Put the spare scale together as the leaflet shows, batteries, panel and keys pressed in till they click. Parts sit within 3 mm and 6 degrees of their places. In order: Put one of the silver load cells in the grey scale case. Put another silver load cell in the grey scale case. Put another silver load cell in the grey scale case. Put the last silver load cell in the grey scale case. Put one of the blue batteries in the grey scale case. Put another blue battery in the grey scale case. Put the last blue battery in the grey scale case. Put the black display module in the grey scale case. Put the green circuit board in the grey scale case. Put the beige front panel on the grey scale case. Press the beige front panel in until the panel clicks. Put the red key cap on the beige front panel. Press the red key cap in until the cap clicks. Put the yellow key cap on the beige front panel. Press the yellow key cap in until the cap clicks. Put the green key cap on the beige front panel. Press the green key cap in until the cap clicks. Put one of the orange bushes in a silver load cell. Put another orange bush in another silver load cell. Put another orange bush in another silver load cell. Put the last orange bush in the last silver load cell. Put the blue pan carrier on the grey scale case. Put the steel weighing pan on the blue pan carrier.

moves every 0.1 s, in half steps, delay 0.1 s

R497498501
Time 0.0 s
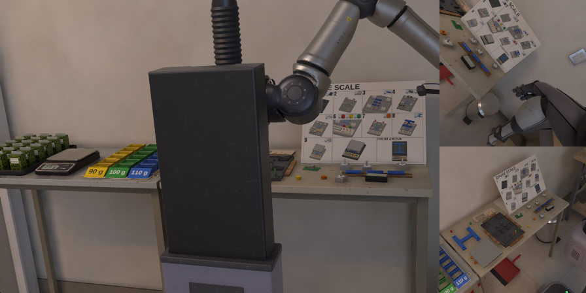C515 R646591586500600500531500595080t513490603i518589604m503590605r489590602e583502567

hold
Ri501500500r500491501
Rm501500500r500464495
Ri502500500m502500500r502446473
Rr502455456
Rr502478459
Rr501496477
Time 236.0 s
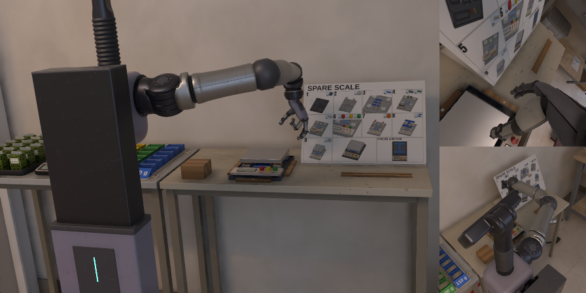C515 R554606687452582530569557455070t513498605i519580605m505581605r492534556e528547614

done
